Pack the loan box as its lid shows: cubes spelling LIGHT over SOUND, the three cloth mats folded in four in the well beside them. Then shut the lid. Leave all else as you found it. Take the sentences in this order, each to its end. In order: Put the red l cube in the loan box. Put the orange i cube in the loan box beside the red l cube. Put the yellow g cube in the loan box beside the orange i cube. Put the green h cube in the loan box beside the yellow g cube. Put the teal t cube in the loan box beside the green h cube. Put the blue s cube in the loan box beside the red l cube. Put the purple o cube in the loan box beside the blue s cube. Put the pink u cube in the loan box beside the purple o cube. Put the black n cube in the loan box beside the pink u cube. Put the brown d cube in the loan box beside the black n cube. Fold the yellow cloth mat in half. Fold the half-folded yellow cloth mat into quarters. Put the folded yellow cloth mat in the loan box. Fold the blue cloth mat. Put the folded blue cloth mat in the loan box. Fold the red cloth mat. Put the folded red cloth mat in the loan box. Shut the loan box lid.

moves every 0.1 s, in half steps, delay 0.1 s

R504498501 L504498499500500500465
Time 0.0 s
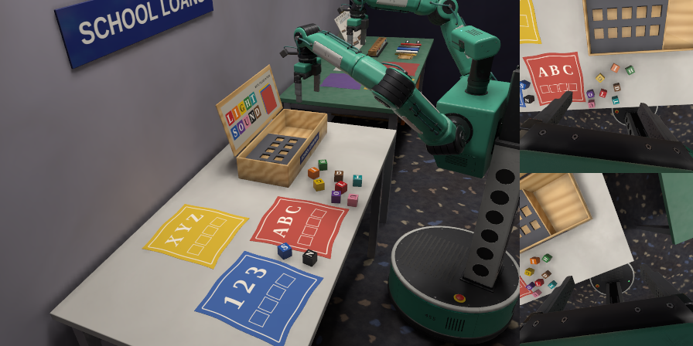C531 R595631731500600500561500579110e686599732 L531644626500600500562500579110e589614557

L520510489498500499500
L544528469497500495500
L561540454494500493500
R503498497 L566546451494500493500
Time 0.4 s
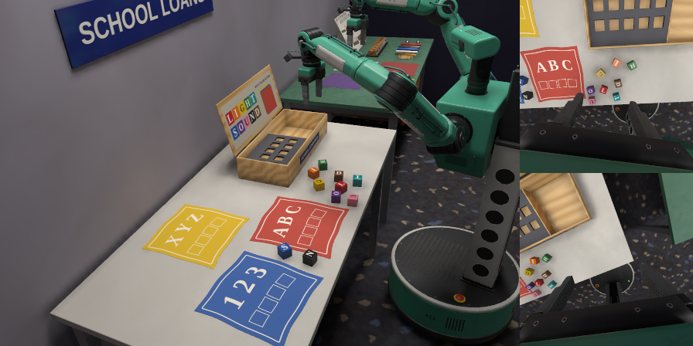C531 R595631731500600500561500579110e686599732 L537648622502600499562500579075e590616553

L565546453494500493500
L565544453494500491500e526520448
L567544453494500491500e534512453
L568544452494500491500e540508455
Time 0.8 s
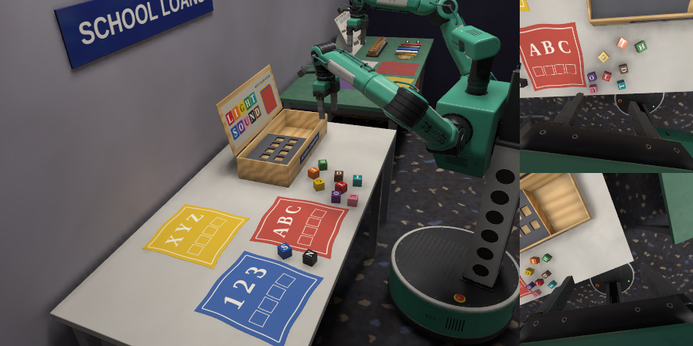C531 R595631731500600500561500579110e686599732 L550659612507600494562500579075e595623540

L565544453494500491500e537512458
L565544453494500491500e541510459
L565544453494500491500e549498465
L565544453492500494500e551500467
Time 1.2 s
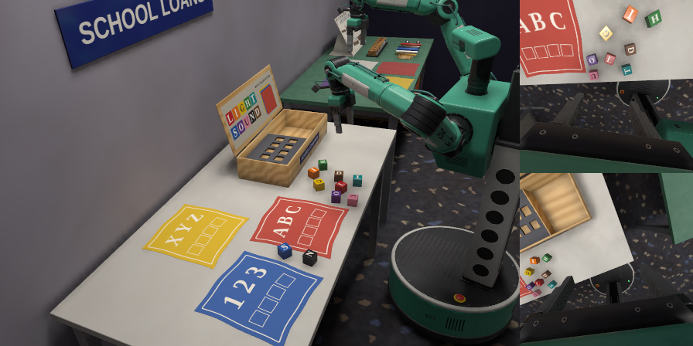C531 R595631731500600500561500579110e685599732 L563669602513599490562499579075e604625529

L551532465495500495500e533508473
L525512484
hold
L500498502
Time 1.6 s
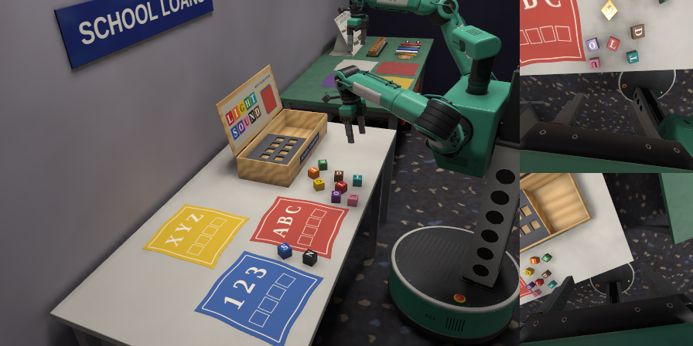C531 R595631731500600500561500579110e685599732 L571674596516598488562500579075e611627524

hold
hold
hold
L506496499
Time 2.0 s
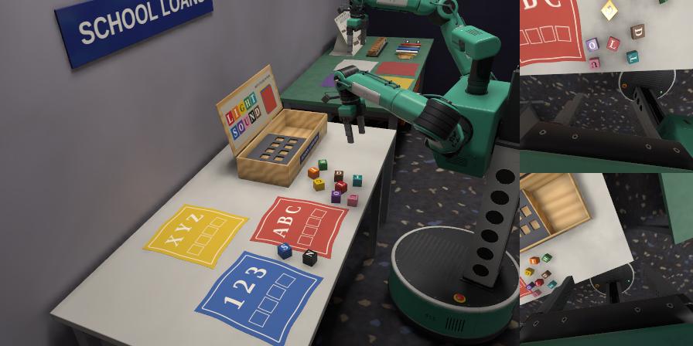C531 R595631731500600500561500579110e685599732 L571674596516598488562500579075e611626524

hold
L504496501
hold
hold
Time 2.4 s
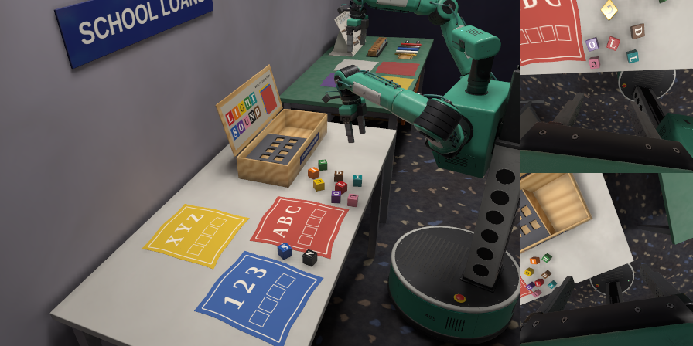C531 R595631731500600500561500579110e685599732 L572674596516598488562500579075e612626524

L496532507503502503479
L487568514506506507500
L482584517506508509500
L482584519508508508500
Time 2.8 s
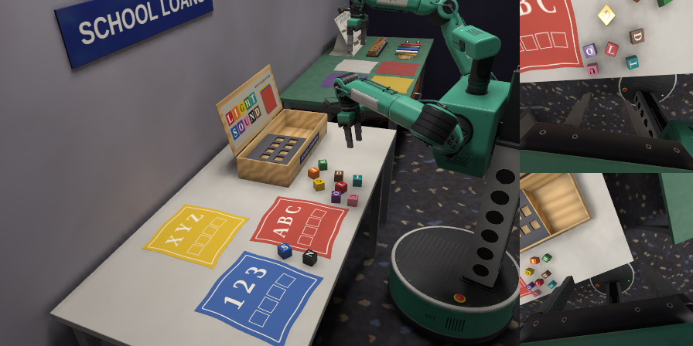C531 R595631731500600500561500579110e685599732 L569683598513599490564500577054e609630523

L484582518508508508500
L484582518509508510500
L484582518509508510500
L484582518508508508500
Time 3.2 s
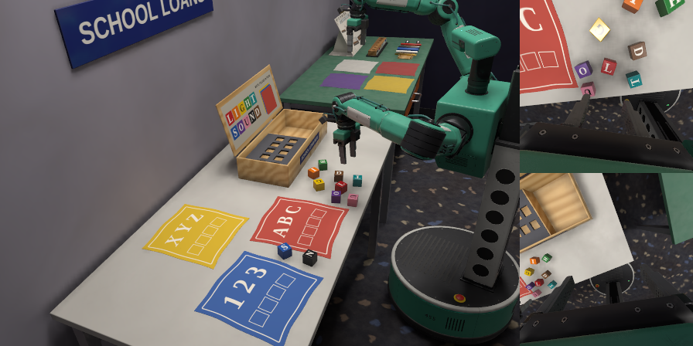C531 R595631731500600500561500579110e685599732 L565701602506600495568500573054e602639521

L484582518508508508500
L484574518506508509500
L492546510504506507500
L499514504503502503500
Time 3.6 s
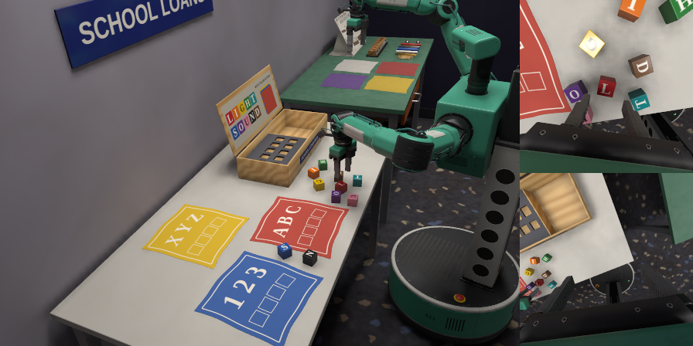C531 R595631731500600500561500579110e685599732 L561718606501600499572500569054e596649520

hold
hold
L502498500
hold
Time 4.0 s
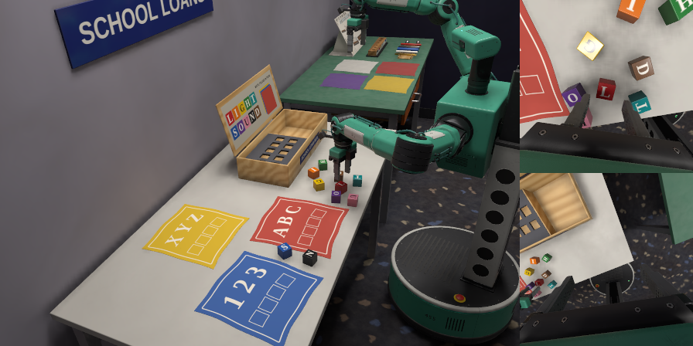C531 R595631731500600500561500579110e686599732 L561719606500600500572500569054e596650520

L502512500
L502538500e489512505
L500560500500502500500e483524504
L500568500e479530505
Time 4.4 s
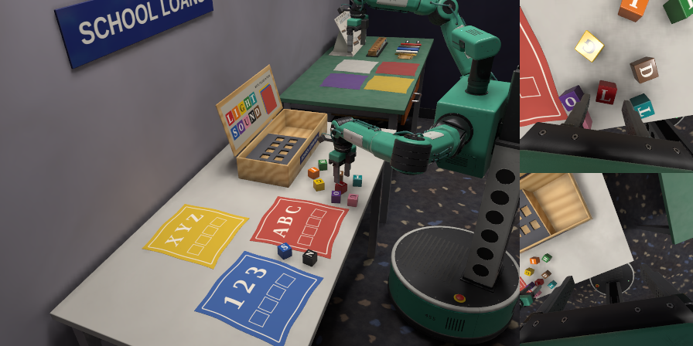C531 R595631731500600500561500579110e685599732 L561725606500600500572500569054e595651520

L500550500500502500500
L502524500
hold
hold
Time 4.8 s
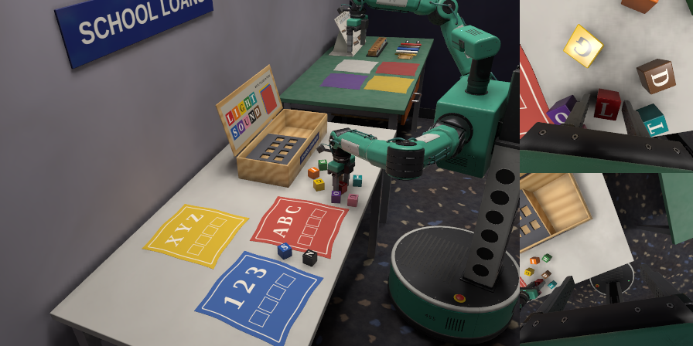C531 R595631731500600500561500579110e686599732 L560734606501600500573500568054e592655521

hold
L502498500500500502492
hold
L504498499500500500492
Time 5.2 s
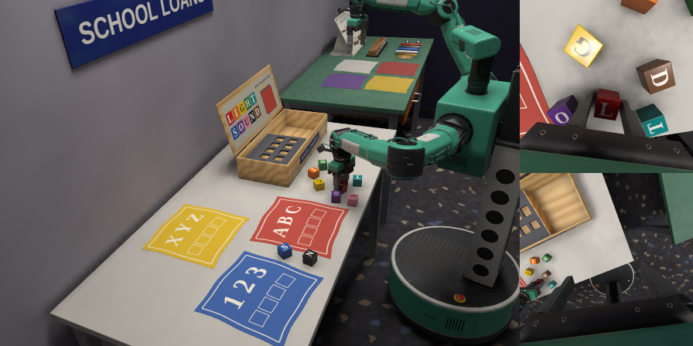C531 R595631731500600500561500579110e686599732 L560734606500600500573500568046e592655521

hold
L502498500500500500492
hold
L502496501500500500492
